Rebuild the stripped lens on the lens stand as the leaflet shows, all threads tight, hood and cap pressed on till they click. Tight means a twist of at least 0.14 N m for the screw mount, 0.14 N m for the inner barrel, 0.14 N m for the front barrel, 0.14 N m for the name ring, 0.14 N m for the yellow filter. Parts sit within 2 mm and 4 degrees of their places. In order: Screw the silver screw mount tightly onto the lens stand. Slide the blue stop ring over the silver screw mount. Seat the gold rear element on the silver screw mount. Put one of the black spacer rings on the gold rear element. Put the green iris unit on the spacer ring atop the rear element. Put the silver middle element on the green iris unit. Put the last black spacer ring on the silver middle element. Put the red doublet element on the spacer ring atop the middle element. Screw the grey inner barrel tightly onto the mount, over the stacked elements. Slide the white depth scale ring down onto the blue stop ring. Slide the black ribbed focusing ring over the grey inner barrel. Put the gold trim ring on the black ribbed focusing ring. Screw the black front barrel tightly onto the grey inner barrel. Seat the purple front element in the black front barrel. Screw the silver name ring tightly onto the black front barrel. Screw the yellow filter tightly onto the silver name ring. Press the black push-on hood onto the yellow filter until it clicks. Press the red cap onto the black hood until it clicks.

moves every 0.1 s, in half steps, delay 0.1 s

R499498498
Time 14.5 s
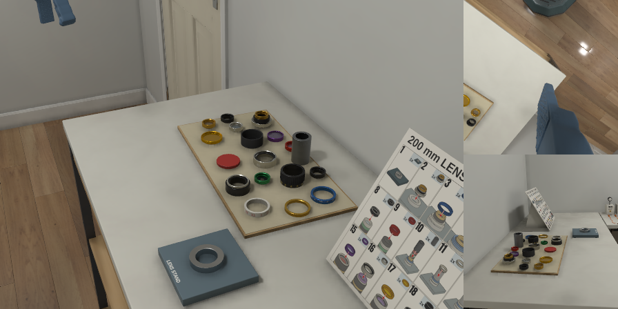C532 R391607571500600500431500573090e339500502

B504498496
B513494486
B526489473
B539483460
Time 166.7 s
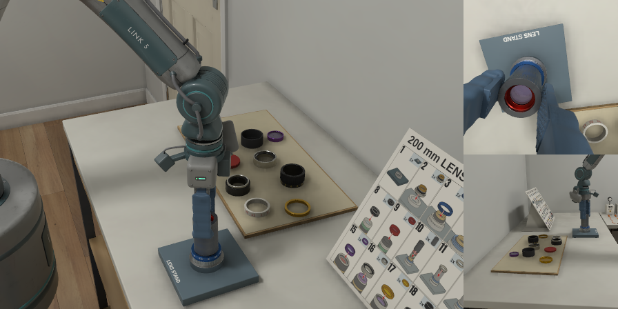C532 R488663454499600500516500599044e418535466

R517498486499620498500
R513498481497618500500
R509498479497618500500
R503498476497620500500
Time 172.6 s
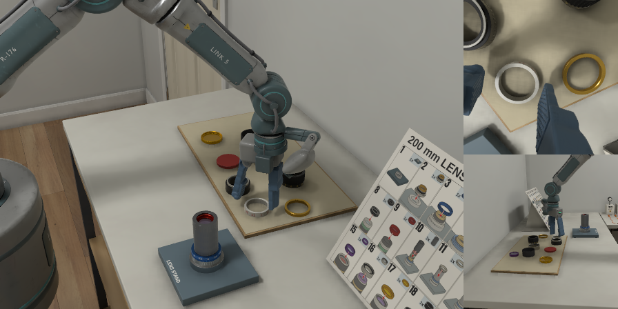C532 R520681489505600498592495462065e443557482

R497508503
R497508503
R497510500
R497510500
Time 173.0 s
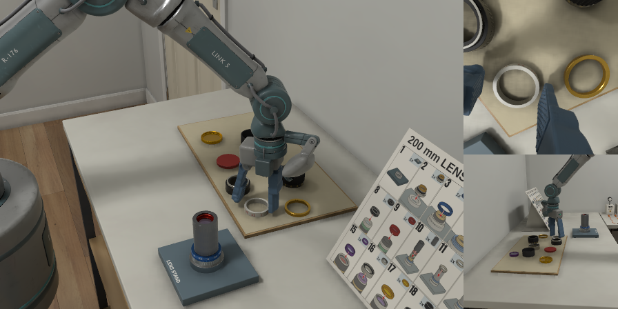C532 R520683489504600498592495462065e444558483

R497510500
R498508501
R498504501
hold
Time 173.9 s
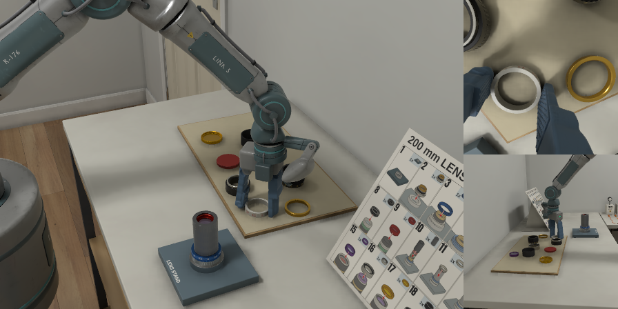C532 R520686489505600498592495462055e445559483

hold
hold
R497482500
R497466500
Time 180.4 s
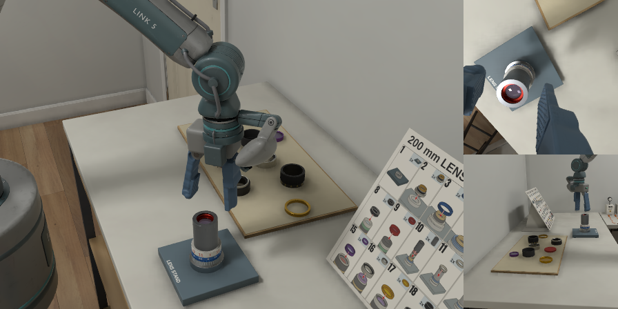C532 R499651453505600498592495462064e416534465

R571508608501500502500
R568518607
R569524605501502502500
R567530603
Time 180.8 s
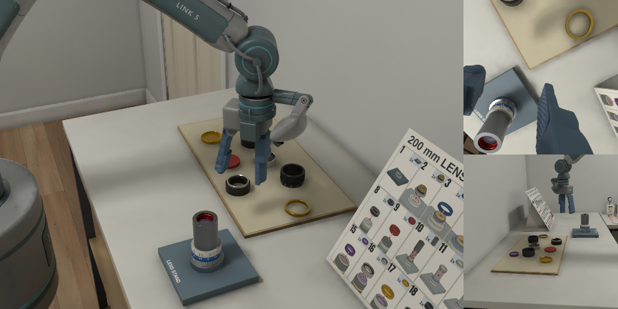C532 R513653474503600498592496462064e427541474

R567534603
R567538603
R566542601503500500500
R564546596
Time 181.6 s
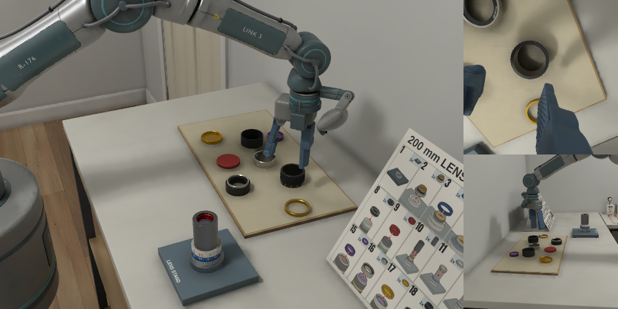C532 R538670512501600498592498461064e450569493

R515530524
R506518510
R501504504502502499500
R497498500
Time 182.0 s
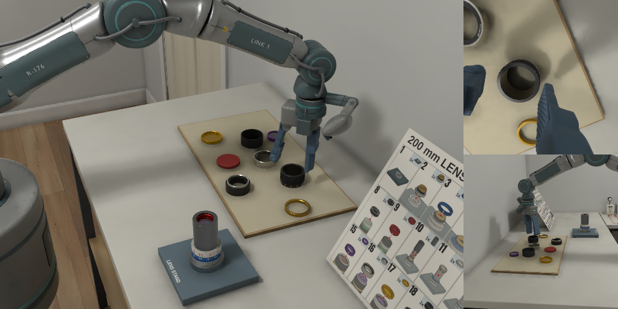C532 R541675516501600499592498461064e454577496

hold
hold
R497500500
R497504500
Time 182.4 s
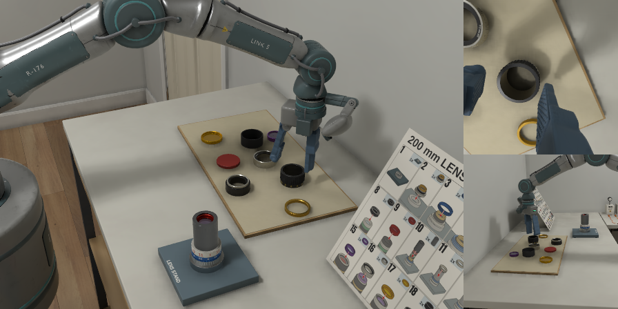C532 R541675516501600499592498460064e454577496

R496508498
R496508498
R497508500
R497508500
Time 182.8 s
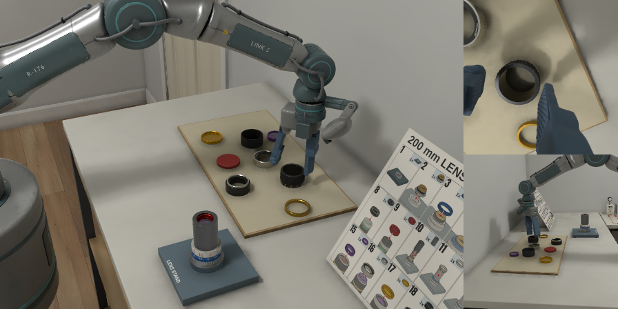C532 R541677516501600499592498460064e454578496

R498508501
R497508500
R497508500
R497508500
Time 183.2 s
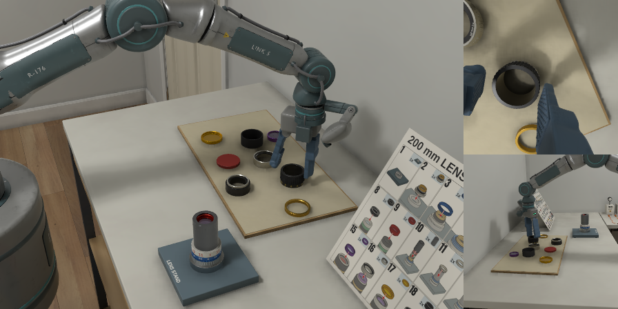C532 R541679516501600499592499460064e454579496

R497508500
R497508500
R497508500
R497508500
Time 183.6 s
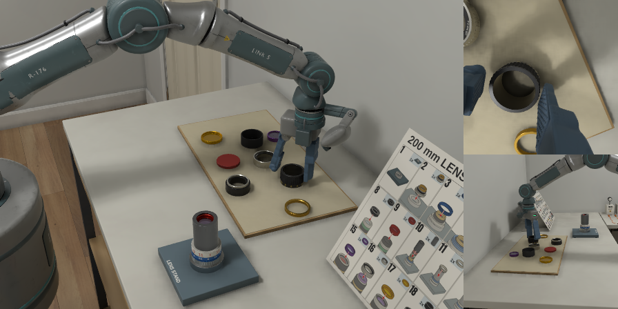C532 R541681516501600499592498460064e455580496

R498506501
hold
hold
hold
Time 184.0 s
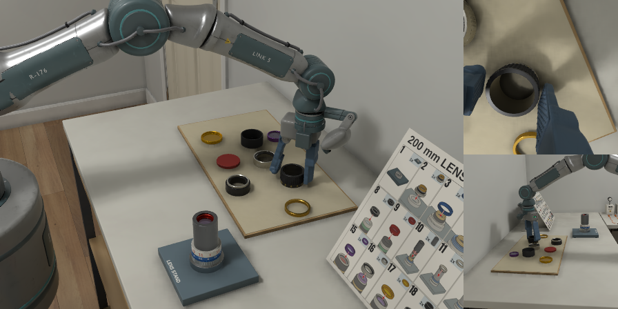C532 R542683516501600499592499460064e455581496

R497496500500500500477
hold
R497498500
hold
hold
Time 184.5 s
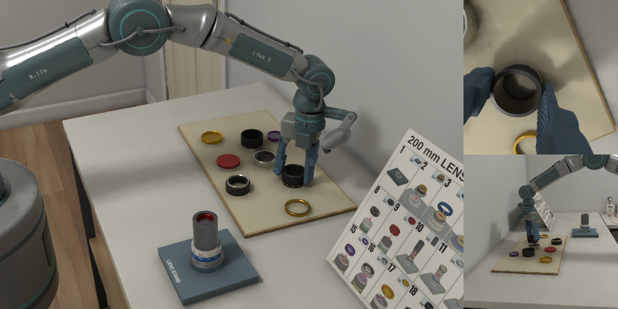C532 R542683516501600499592499460055e455581496

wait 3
R496482498
R495466497
R487446485
R474440470
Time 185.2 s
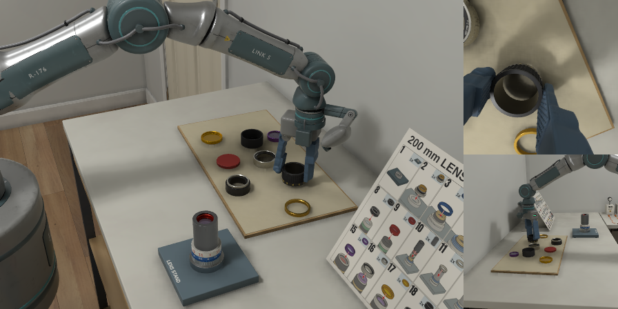C532 R541680516501600499592498460054e455579496

R461432449
R449434431
R440436417
R435442409
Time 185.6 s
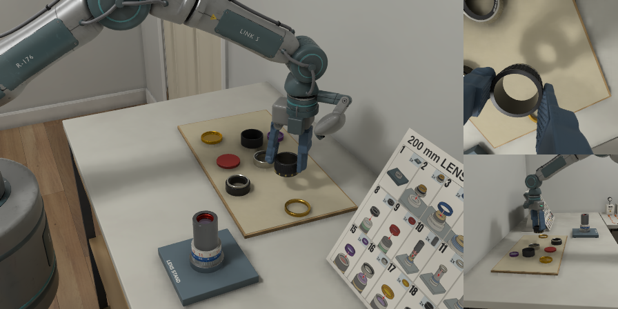C532 R535668506502600499592498460054e448565490

R431446404
R429452402
R428456404
R427462402
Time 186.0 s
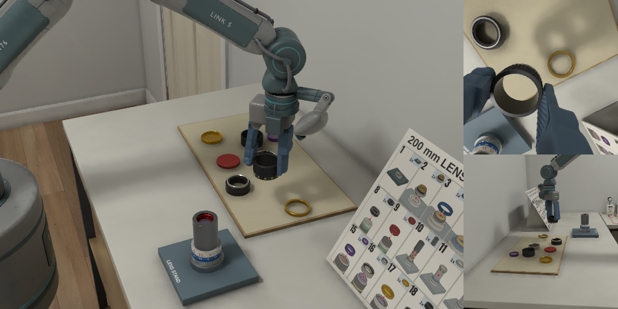C532 R522658487502600500592498460054e436549480

R427466402
R428468401
R429474402
R432480405
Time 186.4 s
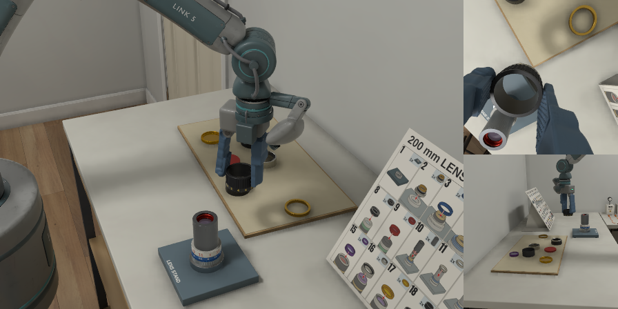C532 R508651467502600500592498460054e424539471

R441490419
R451496434
R464506455
R475514468
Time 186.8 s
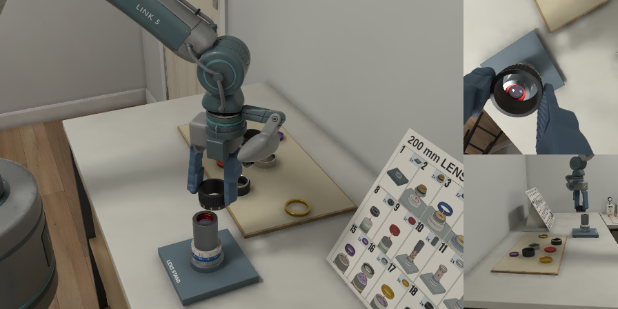C532 R496649450501600500592498460054e416534465

hold
R493502495
hold
hold
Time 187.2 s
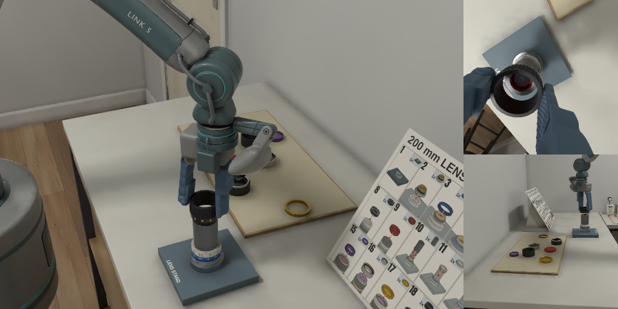C532 R494651446501600499592499460054e415534463

hold
R498500501
R498504501
R497508500
R497508500
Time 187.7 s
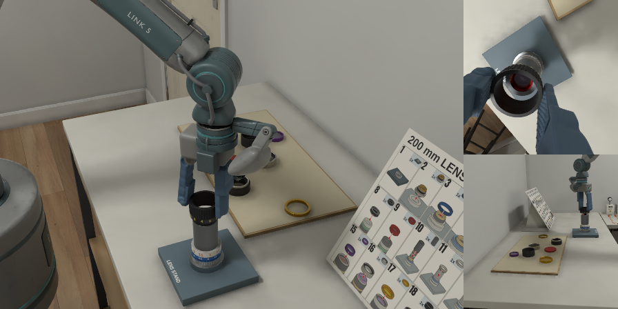C532 R494652446501600499592499460054e416534463

R496508501500500497500
R497508503
R496510501
R498510501
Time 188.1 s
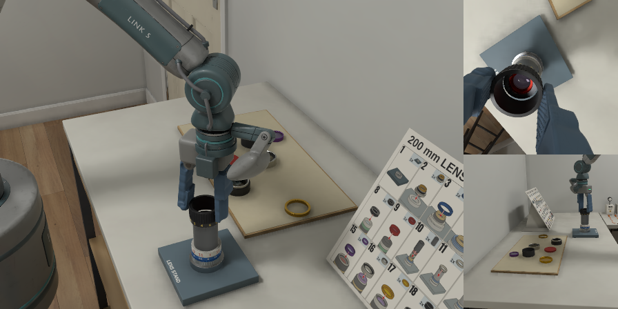C532 R493654446502600499592498460054e416534463

R498506501
R498500501
hold
hold
R497502500
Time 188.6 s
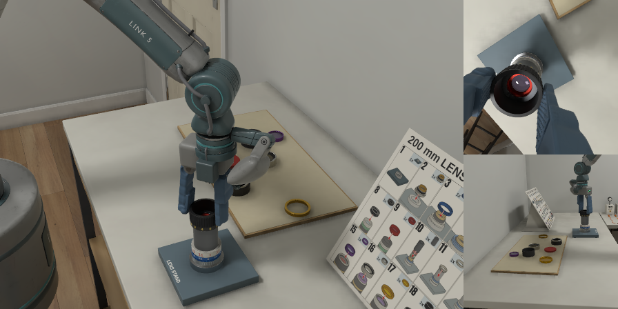C532 R494656446502600499592498460054e417535463

R497510500
R497522500
R498530501
R498534501
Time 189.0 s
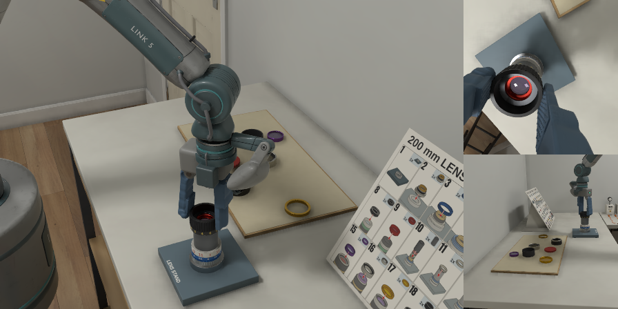C532 R493659446502600499592498460054e418536462

R498536501
R497532500500500500500
R497526500
R497518500
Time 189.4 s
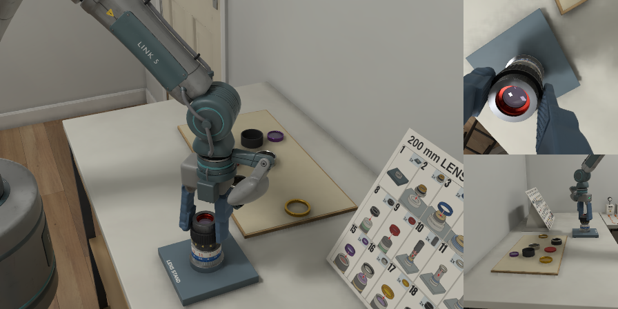C532 R493667446502600499592498460054e422539462

R498510501
R498504501
hold
hold
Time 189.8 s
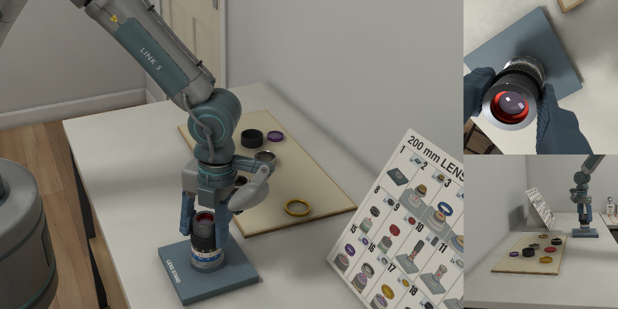C532 R493669446501600499592499460054e424540461

R498498501500500500510
hold
R500496500
hold
hold
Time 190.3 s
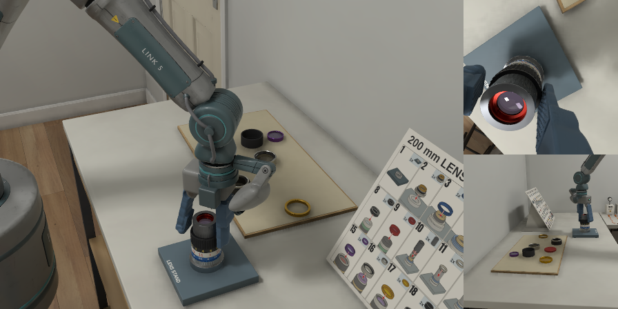C532 R494669446501600499592499460064e424540461

R496494501
R498482501
R498466501
R498446501
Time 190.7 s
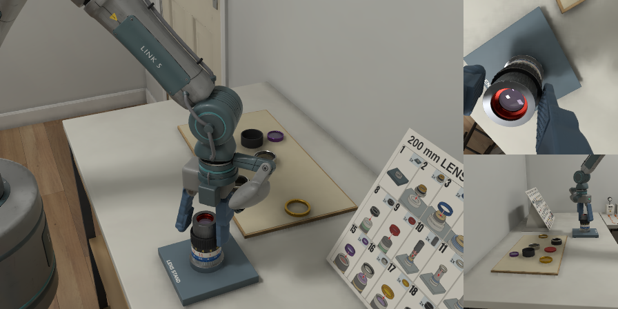C532 R494667446501600499592499460064e424540461

R497430505500498497500
R493426532500496497500
R488434566499492498503
R491458600500488500500
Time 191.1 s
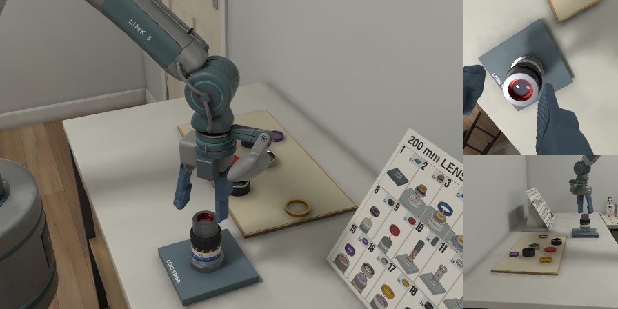C532 R493654449503600499592497461064e417535463

R498482618499484498500
R514502620500482497500
R528514618500480497500
R547526607500478497500
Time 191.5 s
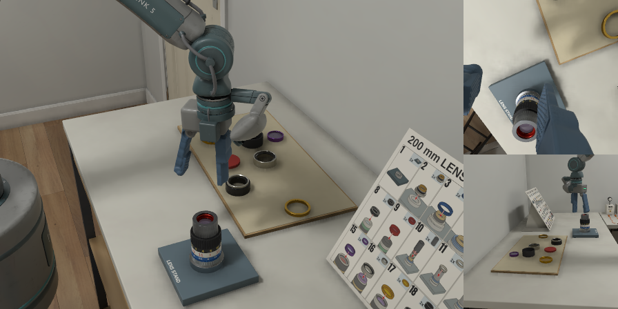C532 R494651472504600499596496472067e413532473

R565536597500478497500
R583544579502478496500
R595548561502478496500
R605552539500478494500
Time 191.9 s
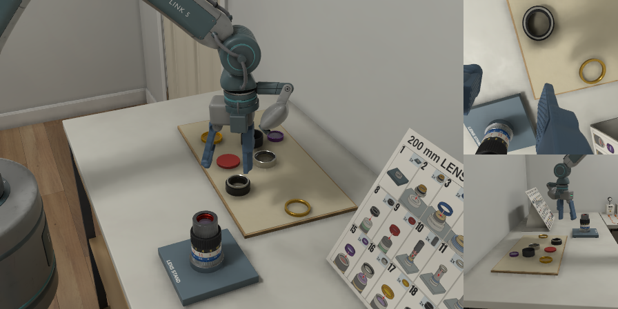C532 R508659491506600499599494487067e424539481

R610554524502478493500
R608554510502478493500
R601554498502478493500
R586552490500480494500
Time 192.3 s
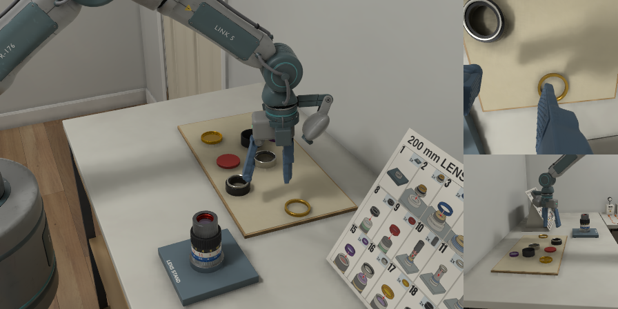C532 R529670496508600500600492502067e441555485

R568548487500482494500
R543540489500486494500
R525532492500490494500
R510518494502494496500
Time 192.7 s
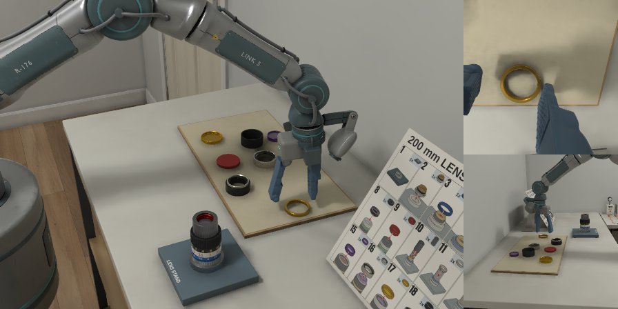C532 R542679494510599501599490514067e451569484

R502506496
hold
hold
hold
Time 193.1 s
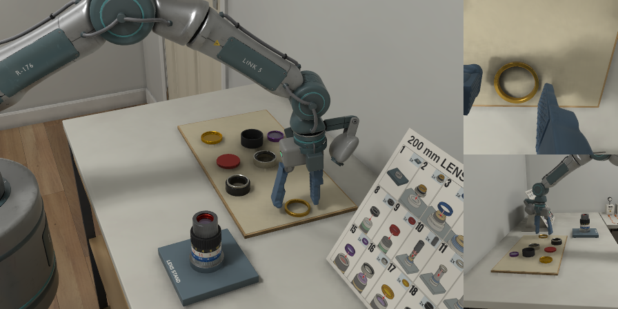C532 R543681494511599502598489516067e452571483

R498500501
R498504501
R498506501
R498508501
R497506500
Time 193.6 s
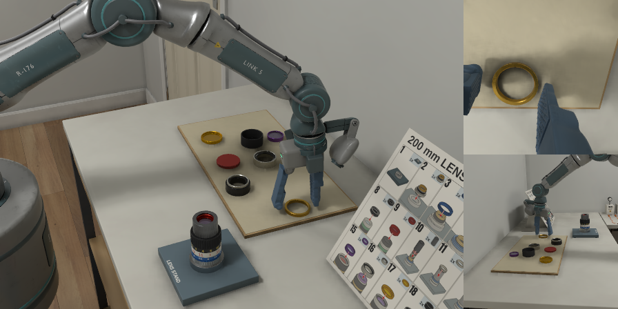C532 R543682494511599502598489516067e453571483

R497506500
R497506500
R498508501
R498506501
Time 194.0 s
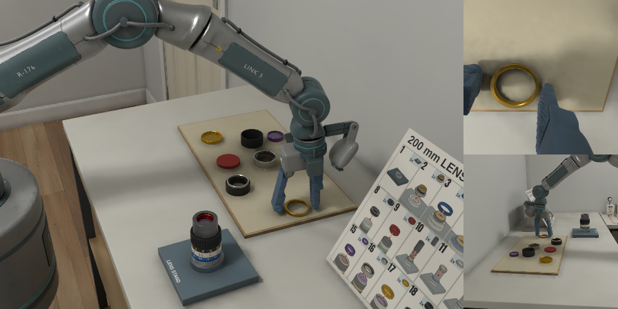C532 R543684494511599502598489516067e453572483

R498506501
R497504500
hold
hold
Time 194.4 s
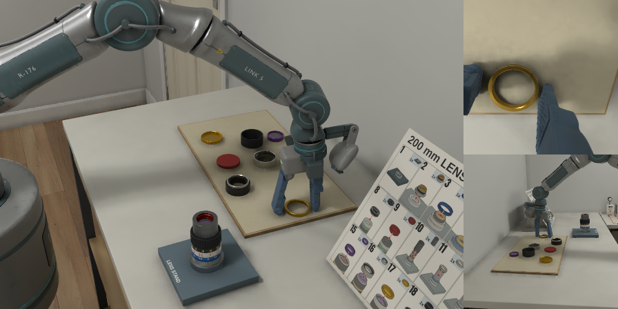C532 R543686494511599502598489515067e454573483

R497500500499500498474
hold
hold
R498498501500500500500
R498500501
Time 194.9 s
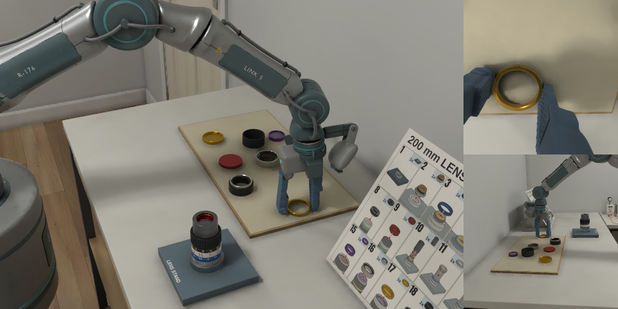C532 R543685494511599502598489515055e454573484

hold
hold
hold
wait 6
R496484501
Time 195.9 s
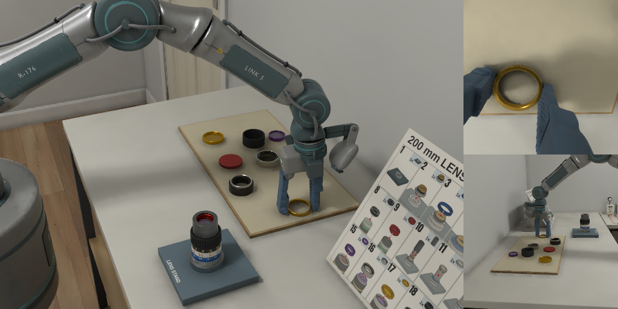C532 R543685494511599501598489515055e454574484

R491468502
R476448502
R456438504
R429432500
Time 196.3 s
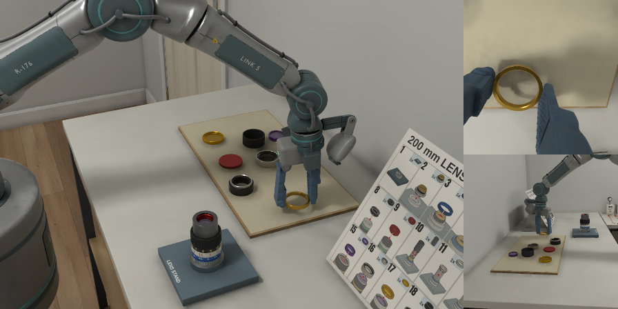C532 R540679494511599502598489515055e451569483

R410430496
R393432483
R390434470
R390438452
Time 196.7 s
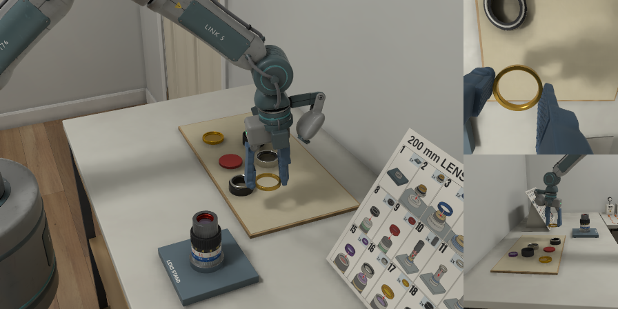C532 R522666492512599502598488515055e438551482

R396442437
R407450419
R419458406
R436468394
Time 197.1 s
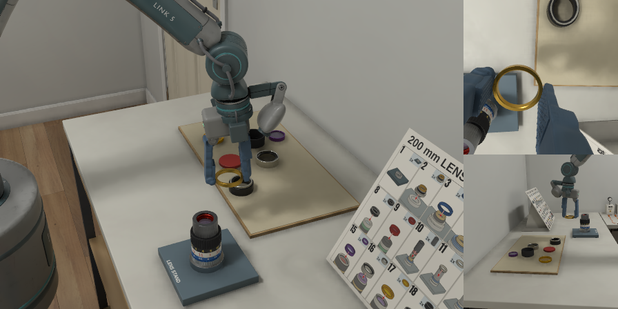C532 R503655478512599502598488516055e420536476

R450476393
R468486401
R482496415
R492508438
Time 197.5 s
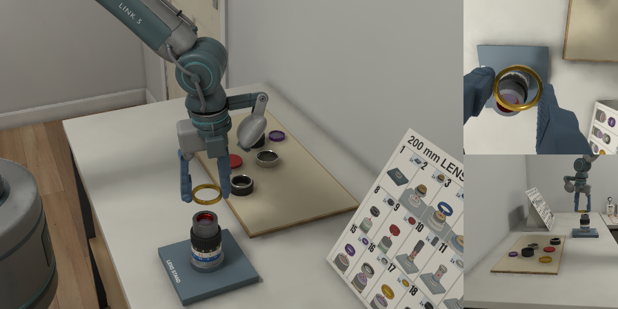C532 R494651457511599502598489516055e411531468

R496514459
R499510480
hold
hold
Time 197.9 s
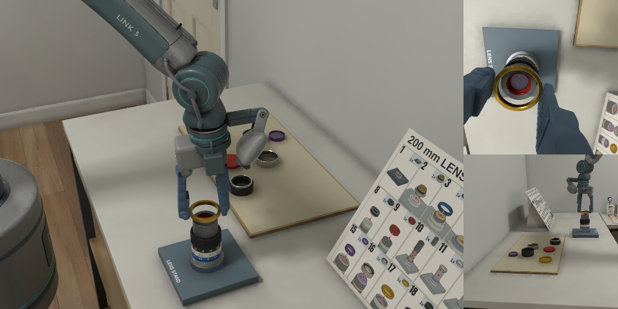C532 R494654450511599502598489516055e413532464

hold
R497500500
R496504498
R496508498
R497510500
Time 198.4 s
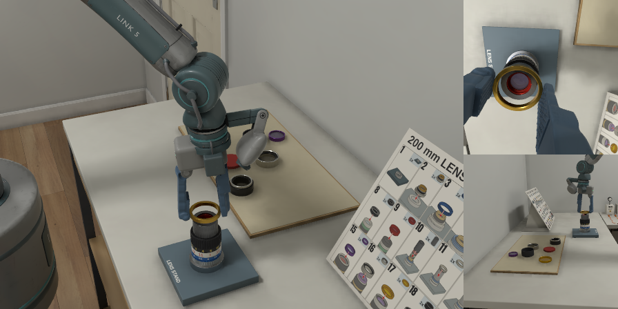C532 R494655450511599501598489515055e413533464

R498510501
R497510503
R497510503
R496510501
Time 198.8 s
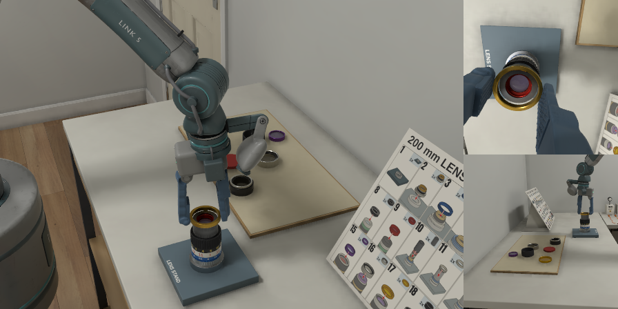C532 R494657450511599501598489515055e415533464

R497508500
R497508500
R498508501
R498510501
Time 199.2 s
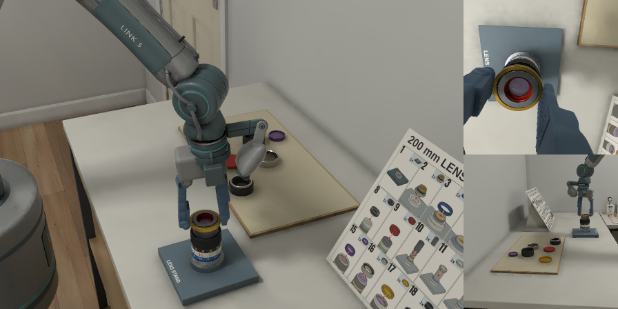C532 R494659450511599502598489515055e416534463

R498510501
R496510501
R496510501
R497508500
